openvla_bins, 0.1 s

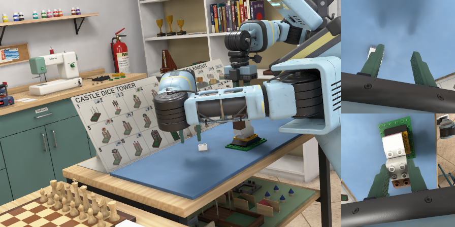R 257 -52 1491, 12 97 23, 70 9 -71, 31. L 70 88 1466, 12 97 23, -99 12 0, 48. Base. Camera 1328, -12 -97 -23

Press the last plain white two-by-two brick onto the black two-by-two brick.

128 128 128 128 128 128 1 128 128 128 128 128 128 110 128 128 128
